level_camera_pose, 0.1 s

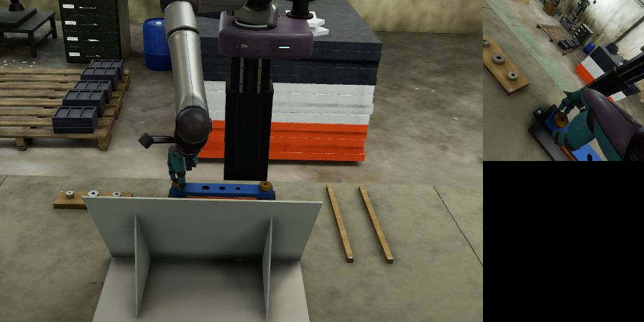R -133 698 1111, 1 100 -1, -30 1 95, 42, tips 15 18 124, 24 75 126, 6 75 125, -10 40 66, -22 39 59. Base. Camera 771, 2 49 87, 100 -4 0
R467674528501600499470501595042t500500500i500500500m500500500r500500500l500500500 B500500500

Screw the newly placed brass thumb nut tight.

R467674528500600500416500554042
